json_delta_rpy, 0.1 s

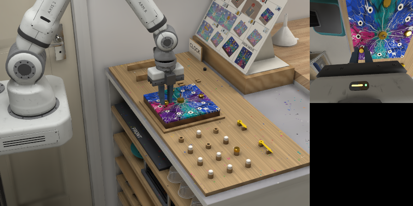R 489 -54 90, -1 0 -100, 99 16 -1, 16. Base. Camera 115 -1494 952, 20 84 -51, 97 -24 -2

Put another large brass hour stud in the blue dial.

{"arm": {"position": {"x": -3.7, "y": 8.0, "z": -3.6}, "grip": 0.00}}
